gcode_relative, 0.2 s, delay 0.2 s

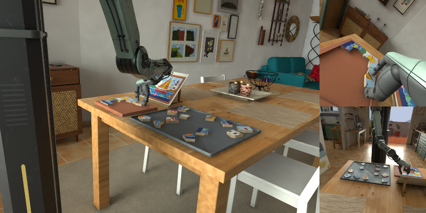R 361 538 36, -5 16 -99, -31 94 17, 28, tips 20 24 148, 19 88 150, 8 53 77, -13 51 67. Base. Camera -23 -691 371, 36 89 -27, 93 -36 5

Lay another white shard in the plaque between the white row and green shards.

G91 G1 X0.1 Y-0.1 Z2.0 A0.0 B0.0 C0.0 S32.2
M100 (thumb) -0.1 -1.9 0.0
M100 (index) 0.0 1.8 0.0
M100 (middle) 0.0 1.0 4.0
M100 (ring) 0.0 0.0 3.0
